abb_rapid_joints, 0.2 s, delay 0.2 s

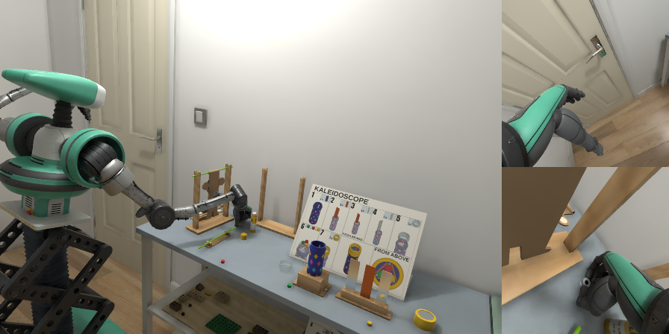R joints 42 19 20 66 32 -78 -50, 610 -421 -4, 1 -2 -100, 92 40 0, 7, tips 17 31 106, 18 61 107, 7 43 74, -10 40 66, -21 39 59. L joints 77 110 -36 112 105 -80 9, 380 462 380, 0 0 -100, -100 0 0, 96, tips 15 12 123, 21 -106 124, 4 -106 125, -13 -107 122, -28 -104 102. Torso joints 208. Base. Camera -552 -1209 677, 81 52 -27, 56 -83 8
T_ROB_R: MoveAbsJ [41.8,19.4,20.0,66.1,32.3,-77.6,-50.1], vmax, fine, tool0;
T_ROB_R: g_MoveTo 6.8;
T_ROB_R: Set_thumb [17.2,30.6,106.3];
T_ROB_R: Set_index [18.0,61.5,107.3];
T_ROB_R: Set_middle [6.6,43.5,73.8];
T_ROB_R: Set_ring [-9.7,40.2,65.6];
T_ROB_R: Set_little [-21.4,39.0,59.1];
T_ROB_L: MoveAbsJ [77.5,110.5,-36.2,112.0,105.1,-80.3,9.3], vmax, fine, tool0;
T_ROB_L: g_MoveTo 96.0;
T_ROB_L: Set_thumb [15.0,12.0,123.1];
T_ROB_L: Set_index [21.1,-105.7,124.2];
T_ROB_L: Set_middle [4.0,-106.2,125.3];
T_ROB_L: Set_ring [-12.6,-106.9,121.5];
T_ROB_L: Set_little [-28.2,-104.4,102.2];
Set_torso [208.2];
Set_base [0.0,0.0,0.0];

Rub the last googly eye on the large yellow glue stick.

T_ROB_R: MoveAbsJ [41.8,19.4,20.0,65.9,32.3,-77.5,-50.2], vmax, fine, tool0;
T_ROB_R: g_MoveTo 2.5;
T_ROB_R: Set_thumb [17.4,33.6,105.0];
T_ROB_R: Set_index [18.1,58.3,106.9];
T_ROB_R: Set_middle [6.6,43.5,68.6];
T_ROB_R: Set_ring [-9.7,40.1,60.4];
T_ROB_R: Set_little [-20.4,39.3,55.6];
T_ROB_L: MoveAbsJ [77.4,110.4,-36.1,111.9,105.0,-80.3,9.3], vmax, fine, tool0;
Set_base [-0.1,-0.1,0.0];
